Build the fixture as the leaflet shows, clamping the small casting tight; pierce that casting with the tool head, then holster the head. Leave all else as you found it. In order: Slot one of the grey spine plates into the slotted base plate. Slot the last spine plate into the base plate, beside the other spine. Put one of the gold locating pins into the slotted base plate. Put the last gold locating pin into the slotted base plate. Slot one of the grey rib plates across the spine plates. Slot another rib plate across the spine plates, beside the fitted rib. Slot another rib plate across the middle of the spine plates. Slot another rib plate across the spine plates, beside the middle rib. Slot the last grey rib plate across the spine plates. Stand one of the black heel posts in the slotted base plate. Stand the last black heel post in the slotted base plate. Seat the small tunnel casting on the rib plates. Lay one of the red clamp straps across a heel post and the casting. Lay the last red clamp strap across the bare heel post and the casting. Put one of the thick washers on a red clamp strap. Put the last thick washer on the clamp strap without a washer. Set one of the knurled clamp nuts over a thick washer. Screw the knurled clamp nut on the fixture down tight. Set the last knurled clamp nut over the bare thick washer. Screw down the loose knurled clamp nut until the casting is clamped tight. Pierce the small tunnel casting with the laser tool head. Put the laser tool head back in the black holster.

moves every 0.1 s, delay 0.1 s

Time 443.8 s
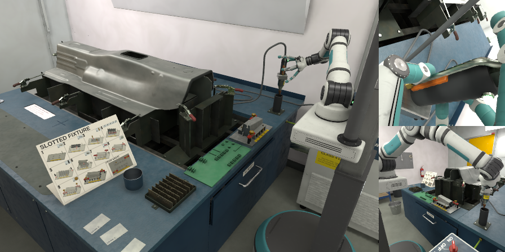C529 R661664735415541533537502593040t500473646i589471645m517522646r483523645l411471645e687588629

R501518498t499529481
R500515498t499529481
R500513498t499529482
R500509498
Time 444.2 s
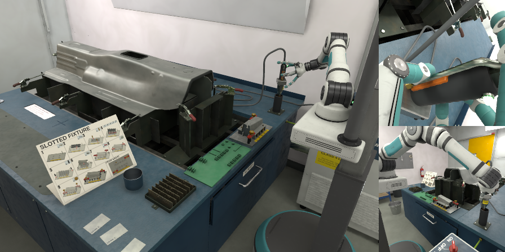C529 R661672735415541533537502593040t500473645i589471645m517522646r483523645l411471645e688592631

R501504497
R501499498500501500500
R501497498
hold
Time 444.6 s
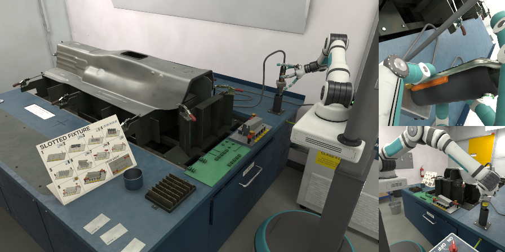C529 R661674735416541534538502592040t500473645i589471645m517522646r483523645l411471645e688593631

Rt499529482m491474485r510477489
hold
R500495498
R500490498
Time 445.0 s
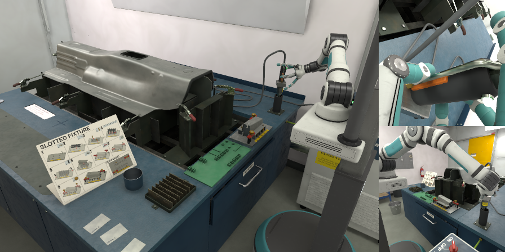C529 R661674735416542534538502592040t500473645i589471645m517522646r483523646l411471645e688593631

R501484498
R501478498
R501474498
R500468498
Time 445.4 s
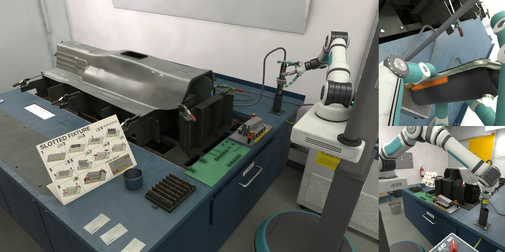C529 R661666735416542534538502592040t500473645i589471645m517522646r483523646l411471645e688588629

R500464498
R500462497
R499463495
R497469490
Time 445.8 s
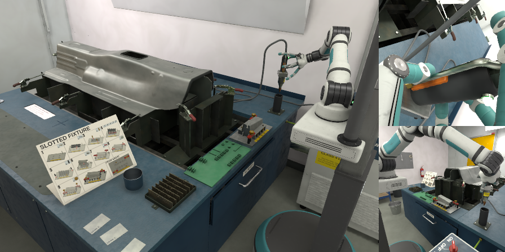C529 R660652734416542534538502592040t500473645i589471645m517522646r483523646l411471645e686581625

R494477483
R490487474
R487494467501499501500
R486499463
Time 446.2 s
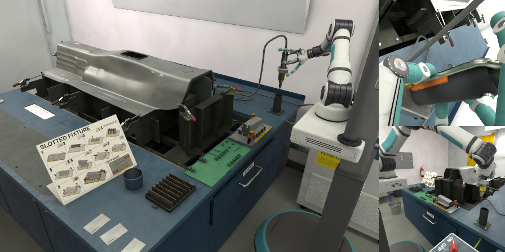C529 R656647725416542534538501592040t500473645i589471645m517522646r483523646l411471645e683571618

R485501463
R485501462
R485501462
R485501462
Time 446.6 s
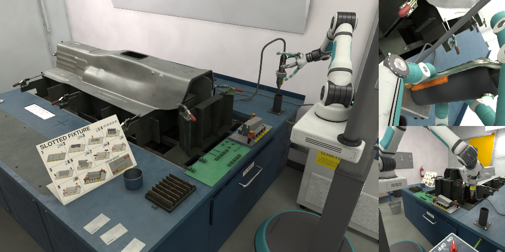C529 R649649709416541534538501592040t500473645i589471645m517522646r483523646l411471645e680561609

R485502463
R484503464
R482503465
R480504468
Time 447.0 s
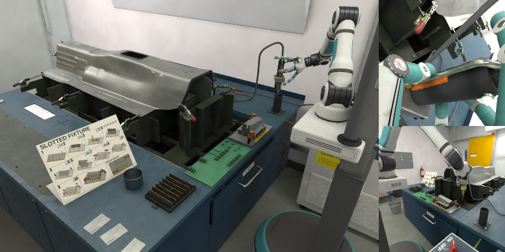C529 R643651696416541534538501592040t500473646i589471645m517522646r483523646l411471645e677556602

R480505470
R479506474
R479506476
R478507478
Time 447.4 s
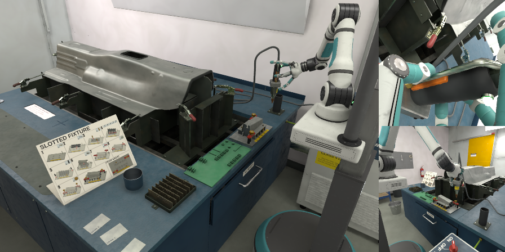C529 R633655685416542534538501592040t500473646i589471645m517522646r483523646l411471645e673552597

R477508479
R476508481
R476508482
R475509482
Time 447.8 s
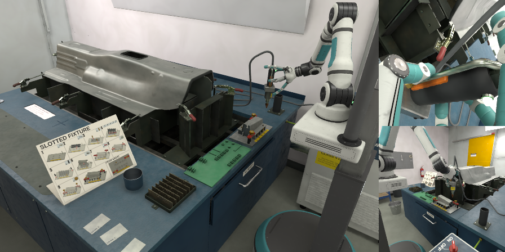C529 R623659677416542534538501592040t500473646i589471645m517522646r483523646l411471645e670551595

R475509482
R475509482
R477509483
R484510487
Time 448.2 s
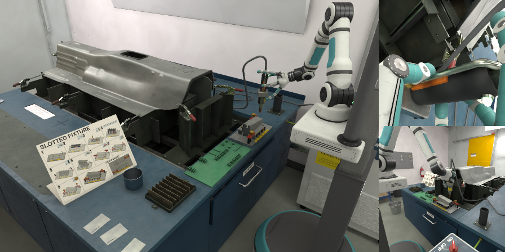C529 R612664670416542534538501592040t500473645i589471645m517522646r483523646l411471645e665551595

R492510492
R498509496
R501508498
R502504499t499530482m492475486r510477488
